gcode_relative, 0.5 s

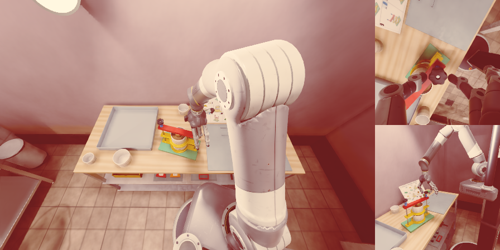R 447 286 279, 0 0 -100, -78 -63 1, 49, tips 0 -37 175, 30 111 167, 0 36 178, -30 109 168. Base. Head 19 55. Camera 8 181 983, 54 19 -82, 33 -94 0

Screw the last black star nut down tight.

G91 G1 X0.4 Y-5.0 Z26.8 A0.1 B-0.3 C-0.3 S95.0
M100 (thumb) 0.0 -25.9 -0.1
M100 (index) 0.0 9.0 -6.4
M100 (middle) 0.0 25.4 0.1
M100 (ring) 0.0 7.1 -6.6
